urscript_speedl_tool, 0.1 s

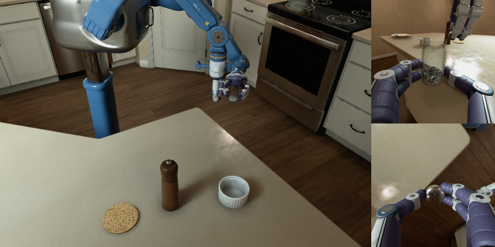R 116 593 947, 3 100 -3, 22 3 98, 23, tips 0 -19 145, 12 20 145, -12 22 146. L 196 645 1039, -23 10 -97, -97 0 24, 31, tips 0 24 144, 12 -24 146, -12 -25 146. Camera 1641, 0 61 79, 100 0 0

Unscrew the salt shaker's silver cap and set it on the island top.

speedl(in_tool([0.027, -0.115, 0.182, 0.05, -0.04, 1.91]), a=5) # right
rq_move(238) # right
set_thumb([0.000, 0.000, 0.000]) # right
set_index([0.000, 0.000, 0.000]) # right
set_middle([0.000, 0.000, 0.000]) # right
speedl(in_tool([0.000, 0.000, 0.000, 0.00, 0.00, 0.00]), a=5) # left
rq_move(221) # left
set_thumb([0.000, 0.000, 0.000]) # left
set_index([0.000, 0.000, 0.000]) # left
set_middle([0.000, 0.000, 0.000]) # left
